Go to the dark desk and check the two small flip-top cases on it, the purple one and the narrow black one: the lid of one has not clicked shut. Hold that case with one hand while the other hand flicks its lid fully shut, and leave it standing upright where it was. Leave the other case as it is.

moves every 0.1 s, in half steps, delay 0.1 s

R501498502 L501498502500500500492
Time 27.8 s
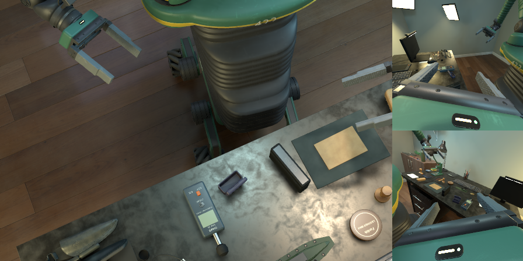C569 R445792398577530443457457420110e428702450 L572787370407531482488521597110e607716436

R509506492503502501500 L491506497501498497500
R521522474509506503495 L474520487504496492485
R534538455515510504500 L457536473508494487500
R545552438521514505497 L445548463510492483486
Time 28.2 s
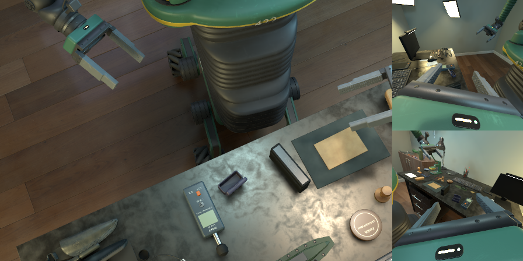C569 R448795394575533442455460420105e428702449 L568790367408535481487519597089e606716435

R551560429523518509500 L436556459512490482500
R552564428526518509497 L433560459511490480486
R554564431526518509500 L433560459511490480500
R558564433526520509497 L431560460512490479485
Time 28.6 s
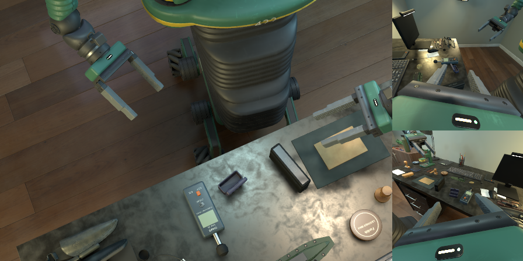C569 R457806381568544441449470419099e429703441 L557801360414546479484514598062e599717430

R562564438524520510500 L432558457511488478500
R566564445526518509497 L432558457511488478485
R571562448526518509500 L433558459512488479500
R576562452525520507500 L433558459512490479486
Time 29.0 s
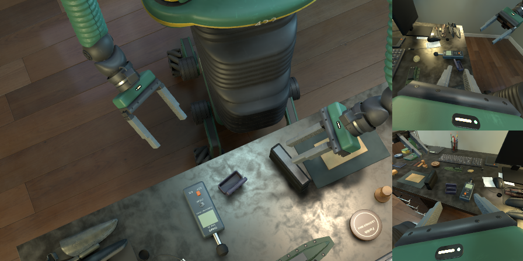C569 R472822366556560443439484423093e431706429 L540815350424561478478507597033e589719423

R579562460525520507500 L434558458510490479500
R583562465526518509495 L433558456510490479488
R582560468524516510500 L436556459511488480500
R581558469523516509500 L438554463511488480494
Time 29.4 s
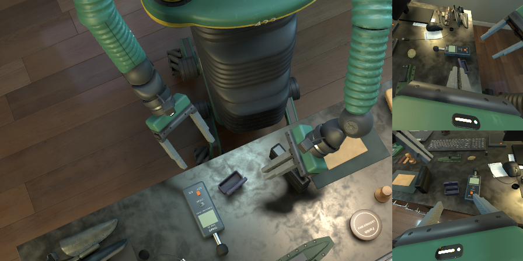C569 R488836357546572448430494429088e438711412 L526828341435574479472503596006e575726415

R570550474520516508500 L448546467508490483500
R556536479515512507500e586516455 L459534475505494487500
R534520486508508504500e561508475 L475518485503496491500
R515506497504504502500 L489506495
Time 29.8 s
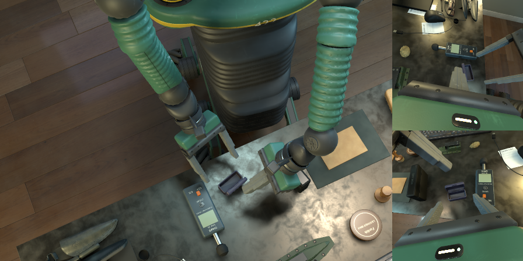C569 R501846351539580455424500435088e456716399 L515838334445581481467500594000e561735410

L498498501
hold
hold
hold
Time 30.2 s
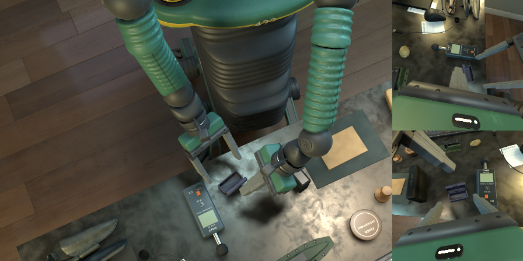C569 R502847351538581455423500436088e459716398 L514838334446582481466500594000e559736410

hold
R501494502 L502494503
R502494503 L503494505
hold
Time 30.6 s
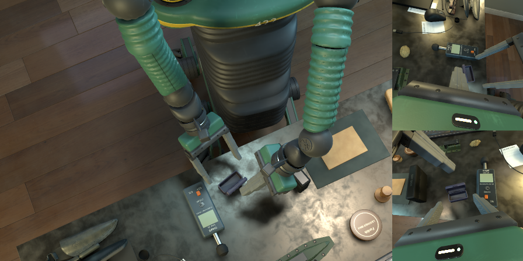C569 R502846351538581455423500436088e459716398 L515838334446582480466500594000e559736410

hold
R501496502
hold
R503500501500500500497 L501498502
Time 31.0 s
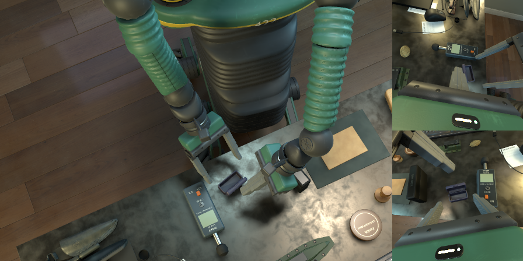C569 R502846351538581455423500436088e459716398 L515838334446582480466500594000e559735410

R507514495e516516484 L499506503
R511530488e530528472 L497516502
R515538483498500501500e536534468 L496522501
R513538484498500501496e536536471 L494522499
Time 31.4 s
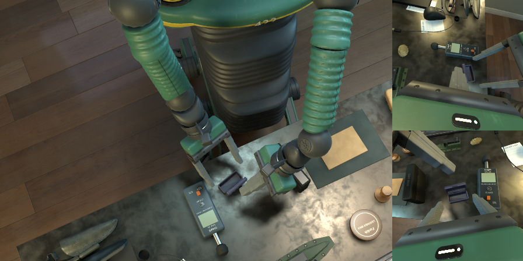C569 R503850350538581455423501436085e462719395 L514840334446582481466500594000e559737410

R513532487 L496522501
R510526490500500500497 L494520502501498502500
R507512495 L494520502
R503502501498500501486 L494520502
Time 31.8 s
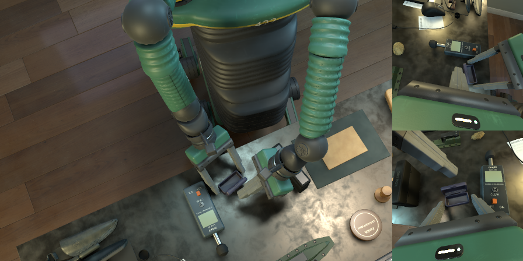C569 R506858346538581455423500436078e467726390 L513846334446582481466499594000e559741408

L497516502
L499512503
R501496502 L500504500
hold
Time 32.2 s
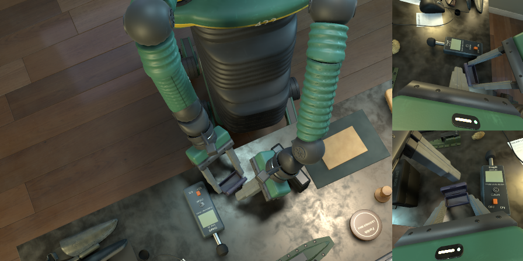C569 R506858346538581455423499436066e468726390 L512850334446582481466499594000e558744407

hold
L500496507
L489488520
L477482533497502499500
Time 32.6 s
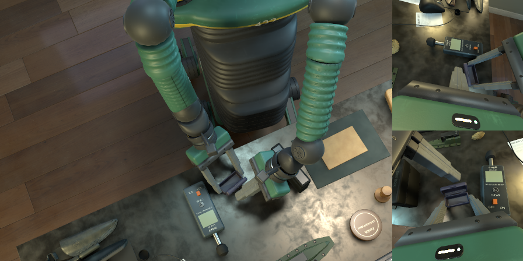C569 R506858346538581455423499436066e468726390 L512850334446582481466499594000e558744407

L468480542
L466486543
L473502535
L480516528
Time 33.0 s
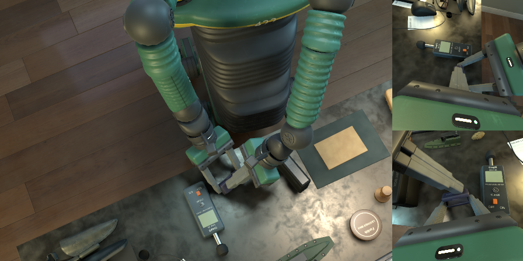C569 R506858346538581455423499436066e468726390 L506847341446582480466501594000e557737410

L486524519
R503496501500500500500 L494526512
L496530508
L497538509
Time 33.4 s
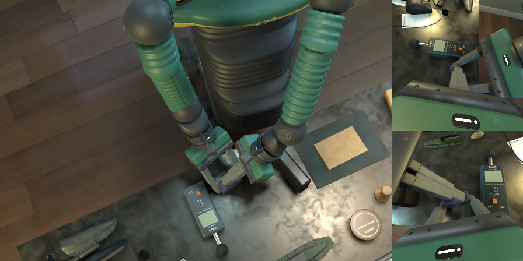C569 R505858346537581455423500436066e468726390 L503850344446581479466501594000e557738410

L497540507
L497538507
hold
hold
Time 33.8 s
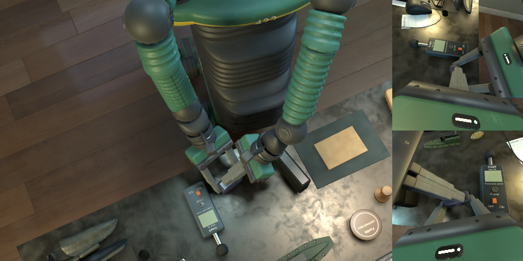C569 R505858346537581454423500436066e468727389 L503850344445581479466502594000e558739409

L497542507505500497500
L497544507
hold
R501502497500500500500 L501502497500500500510
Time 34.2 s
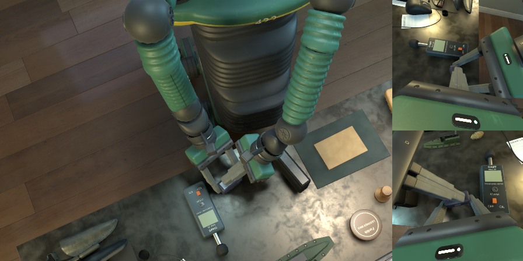C569 R505858346537581454423500436066e468727389 L503850344445581479466502594000e557739409

L501502497500500500505
hold
R501498504 L502502499
hold
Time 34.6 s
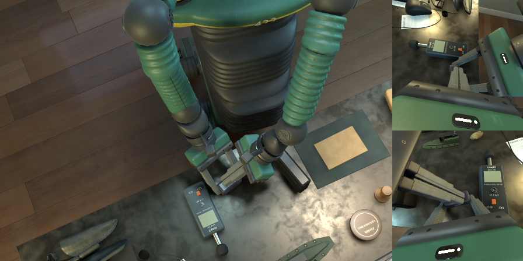C569 R505858345537581454423500436066e468727390 L503850344445581479467501594001e558738409

R502498506 L503492501
R504496509501498502500 L504474502
R504496509501498502515 L508456504
R505496507500498500500 L516446509
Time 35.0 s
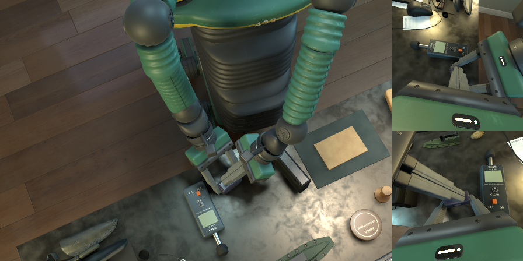C569 R505858346537581455423500436066e468726390 L503847344445581479466502594000e558737410

L522442511500500500525
L528438512
R496482508500500500504 L531436513500500500540
R488458518 L532436515500500500534
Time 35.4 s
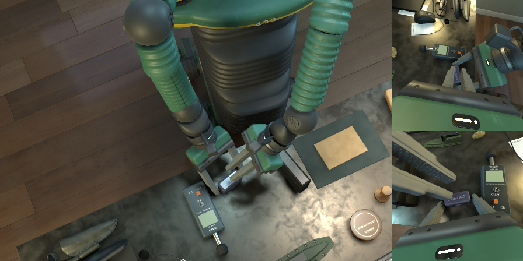C569 R506858346538581455424500435085e468726390 L508835346445581479466502594025e560727414

R479434526500500500513 L529440514500500500540
R474420533 L525444515503502501528
R472420534500500500511 L522452511502502499527
R477428530 L518460509500500500500
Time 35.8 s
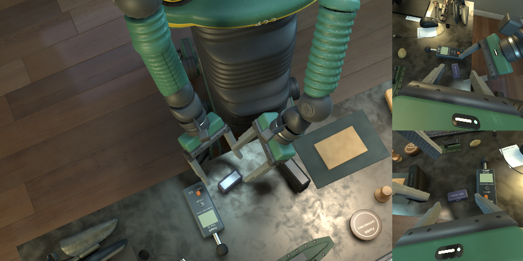C569 R501844352538581455423500436104e464715398 L513824348445581479467501594081e562718420

R484448523 L512472506
R494474512 L507486503
hold
hold
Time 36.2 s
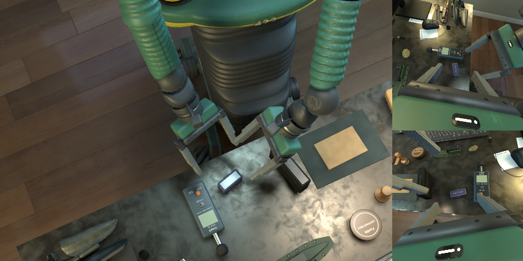C569 R498836356538581455423500436109e461706408 L515819349445581479466502594088e563714423

hold
hold
hold
hold
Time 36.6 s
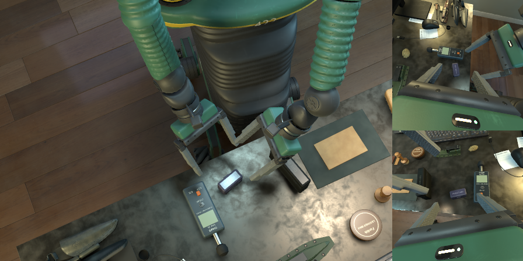C569 R498836355538581455424500436109e461706408 L515819349445581479466502594088e563714423

L501496504
hold
hold
L501498502
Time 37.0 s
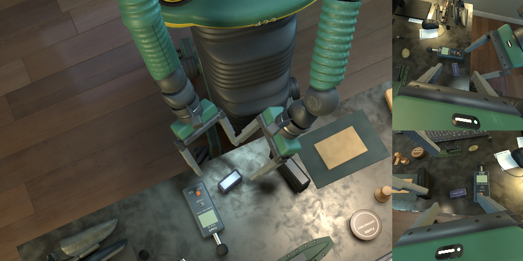C569 R498836355538581455424500436109e461706408 L515819349445581479466502594088e563714423

hold
hold
hold
hold
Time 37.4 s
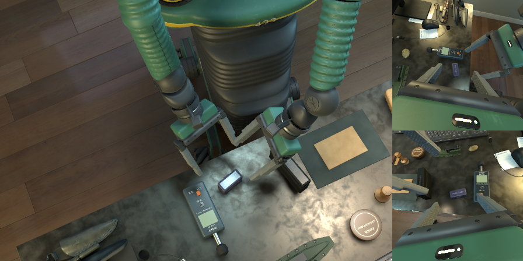C569 R498836355538581455424500436109e461706408 L515819349445581479466502594088e563714423

hold
hold
hold
hold
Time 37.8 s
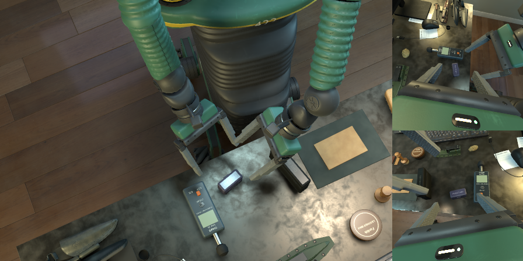C569 R498836355538581455424500436109e461706408 L515819349445581479466502594088e563714423

hold
hold
hold
hold
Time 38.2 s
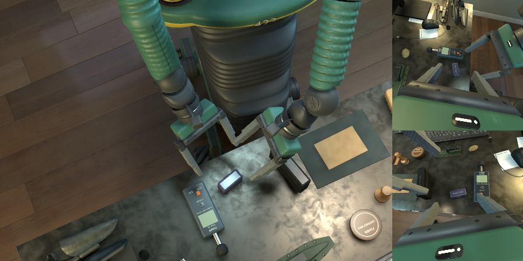C569 R498836355538581455424500436109e461706408 L515819349445581479466502594088e563714423

hold
hold
hold
hold
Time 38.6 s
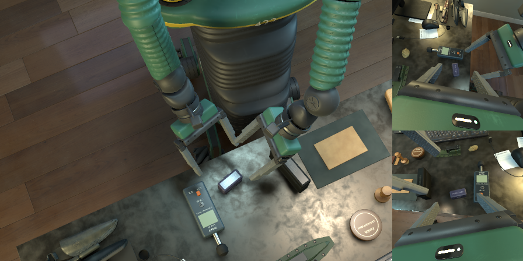C569 R498836355538581455424500436109e461706408 L515819349445581479466502594088e563714423

done
